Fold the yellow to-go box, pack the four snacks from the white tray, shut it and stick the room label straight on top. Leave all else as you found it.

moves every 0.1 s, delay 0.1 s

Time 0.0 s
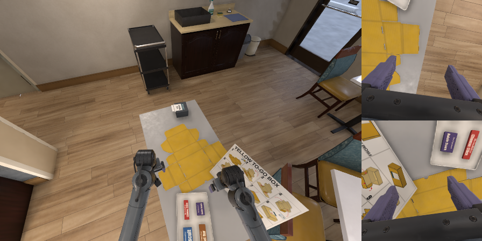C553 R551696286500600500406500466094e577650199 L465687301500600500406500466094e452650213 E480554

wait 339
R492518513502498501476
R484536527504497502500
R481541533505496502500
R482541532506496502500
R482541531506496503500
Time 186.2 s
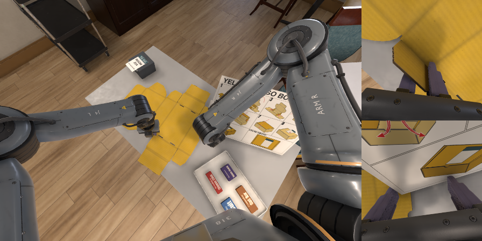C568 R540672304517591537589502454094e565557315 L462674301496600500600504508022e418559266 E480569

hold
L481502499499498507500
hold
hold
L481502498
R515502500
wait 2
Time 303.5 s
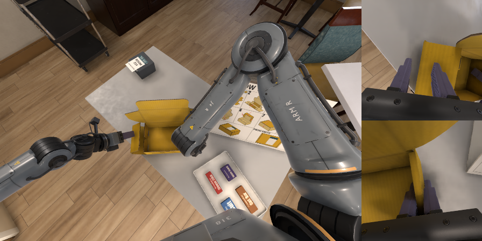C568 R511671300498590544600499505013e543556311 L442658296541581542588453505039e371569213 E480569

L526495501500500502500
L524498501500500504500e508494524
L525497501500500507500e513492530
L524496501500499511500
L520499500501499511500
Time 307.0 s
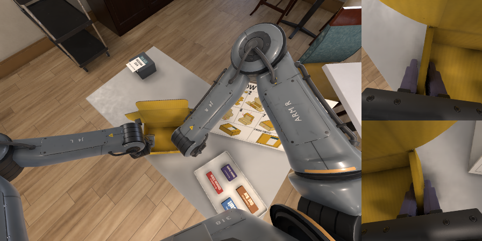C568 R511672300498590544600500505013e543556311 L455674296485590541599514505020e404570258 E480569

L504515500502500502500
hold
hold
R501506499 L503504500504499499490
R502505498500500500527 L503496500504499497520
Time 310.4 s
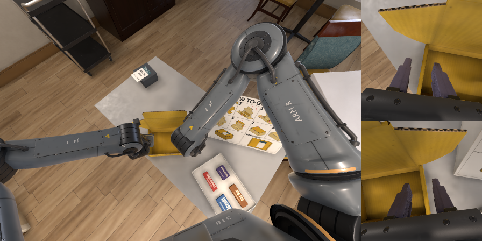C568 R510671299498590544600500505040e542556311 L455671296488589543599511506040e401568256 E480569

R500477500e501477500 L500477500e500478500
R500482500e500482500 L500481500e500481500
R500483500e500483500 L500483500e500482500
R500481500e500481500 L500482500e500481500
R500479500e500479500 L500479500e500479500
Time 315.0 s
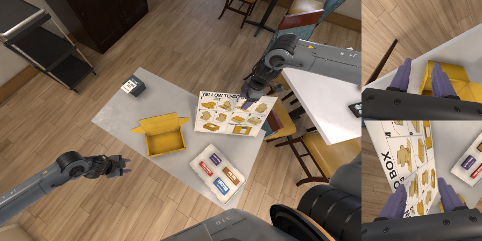C568 R587653340498599488491488401060e626557291 L430691261526597506478500598040e371583209 E480569

R547502531492500500500e483498515
R544502530493500500500e476500520
R527501519496500500500
R509500506
hold
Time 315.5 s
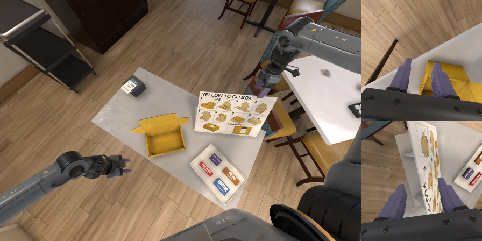C568 R602653350497598479491479403060e618557298 L430691261525597506478500598040e372583209 E480569

hold
hold
hold
L501499500
hold
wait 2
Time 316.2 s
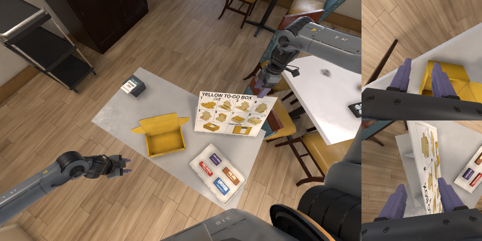C568 R602653350498598479491479403060e619556298 L431691261525597506478500598040e372583210 E480569

R521503494499499500500
R540507488
R541513488499500500500
R530517492
R520520496499500500500
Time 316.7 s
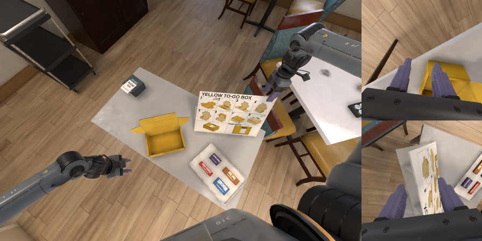C568 R617658345498598478491478403060e624560294 L431691261525597506478500598040e372583210 E480569

R515520498499500500460
R508513499500500499460
R503505500501500499460
R500500501501500500500
hold
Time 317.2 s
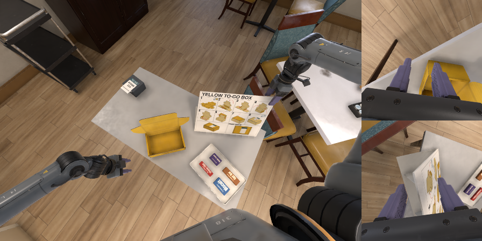C568 R622664345498598478491478403052e624562294 L431691261525597506478500598040e372583210 E480569

R500500500500500500460
R500500500500500500472
hold
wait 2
R500500499
R501500498500501500500
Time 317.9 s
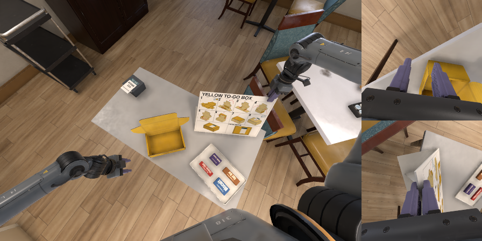C568 R622664345498598478491478403010e624562294 L431691261525597506478500598040e372583210 E480569

R501500496500502500500
R502500492500503500500
R503500489500504500500
R503500485500505500500
R503500482499506500500
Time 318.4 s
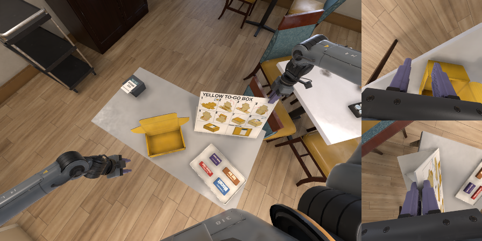C568 R623664341497598478486478403010e629563289 L431691261525597506478500598040e372583210 E480569

R503500480499507500500
R503500479500508500500
R503501478500508500500
R502501478500508501500
R500500480500507501500
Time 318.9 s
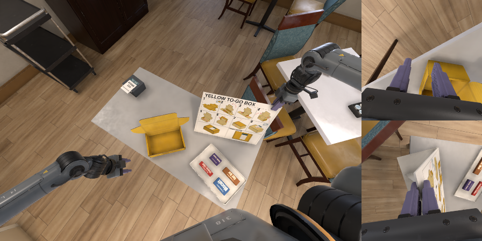C568 R624664329494597478472478407010e638565278 L431691261525597506478500598040e372583210 E480569

R500500481500506500500
R500500485500505500500
R499500489500504500500
R499500493500503500500
R500500496
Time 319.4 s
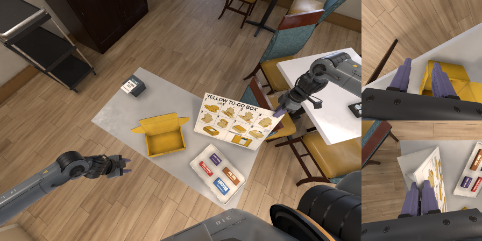C568 R624664321492598480463478410010e643568269 L431691261525597506478500598040e372583210 E480569

R500500498499501500500
R500500499
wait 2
R500500499500500500540
R500500500500500500540
R500500500500500500540
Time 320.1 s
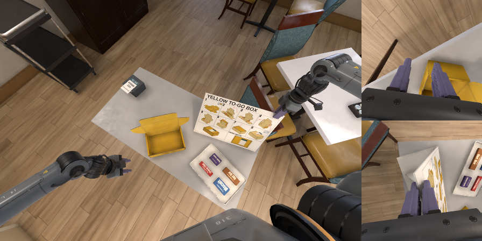C568 R624664320491597479462477410010e643568269 L431691261525597506478500598040e372583210 E480569

R500500500500500500540
R500500500500500500540
R500500500500500500540
R500500500500500500528
hold
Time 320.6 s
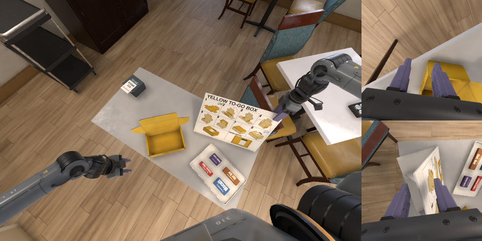C568 R624664320491597479462477410059e643568269 L431691261525597506478500598040e372583210 E480569

hold
hold
R500497500502500499506
R499482501514500495500e517509465
R499468498526500489504e524513438
